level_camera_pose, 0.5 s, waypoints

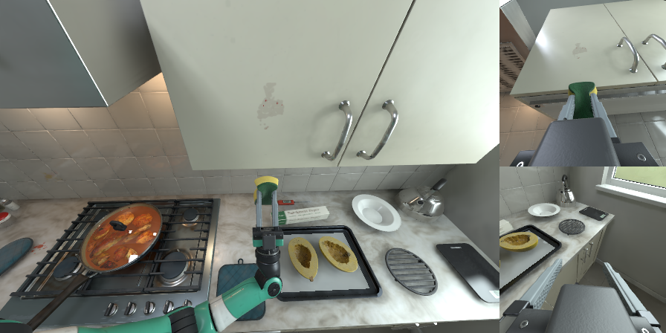R 389 615 -58, 69 54 48, 57 0 -82, 80. L 46 360 294, -2 -77 64, 100 0 3, 29. Base. Head 55 41. Camera 1727, 0 66 75, 100 0 0
R597654236569554548557500418080 L512590323498423564600500503029 B500500500 E500500

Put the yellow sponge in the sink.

L512591322498423564600500504027
